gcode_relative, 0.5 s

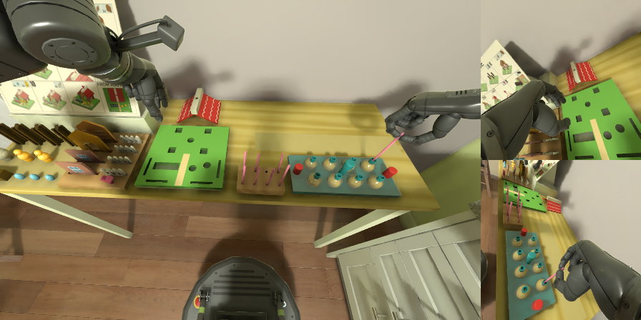R 443 -353 936, -2 15 -99, 67 74 10, 0, tips 18 37 107, 19 53 108, 6 44 67, -10 42 60, -22 40 54. L 479 195 983, 0 0 -100, -98 -21 0, 32, tips 15 -23 124, 24 -70 125, 7 -70 125, -10 -40 66, -21 -39 59. Base. Camera 164 1 1238, 57 2 -82, 2 -100 -1

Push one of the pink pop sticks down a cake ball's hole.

T1 G91 G1 X-0.1 Y0.2 Z-29.7
T1 M100 (thumb) -1.4 0.9 -1.3
T2 G91 G1 X0.0 Y0.0 Z0.0 A0.0 B0.0 C0.0 S31.7
